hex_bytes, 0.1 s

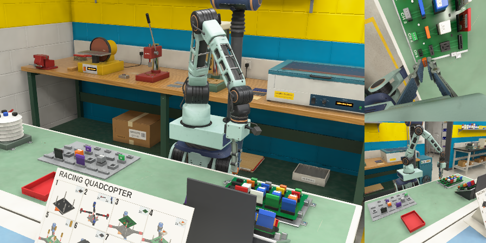R 215 654 1424, -1 100 0, -49 0 -87, 13. Base. Camera 744, 1 32 95, 100 -2 0

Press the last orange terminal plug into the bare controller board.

8307E0846800800800FFE800800800
